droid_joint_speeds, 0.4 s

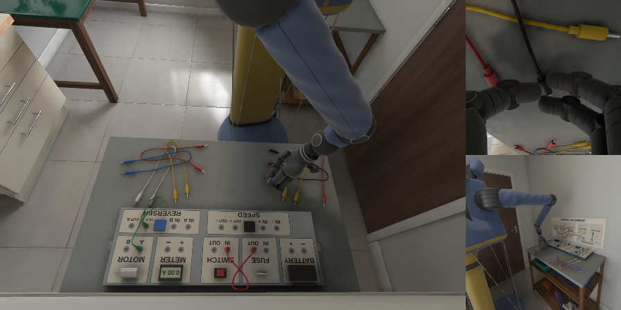R joints 93 16 -136 101 -67 -2 -159, 636 -206 25, -11 -37 -92, 88 -46 8, 0, tips 0 -13 159, 15 13 161, -15 5 158. Torso joints 858. Base. Camera 961 -482 793, -49 17 -86, 21 97 8

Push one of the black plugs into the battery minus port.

[-0.01, -0.01, -0.03, 0.01, 0.05, -0.12, -0.06, 1.00, 0.000, 0.000, 0.000, 0.000, 0.000, 0.000, 0.000, 0.000, 0.000, 0.000, 0.000, 0.000, 0.000]
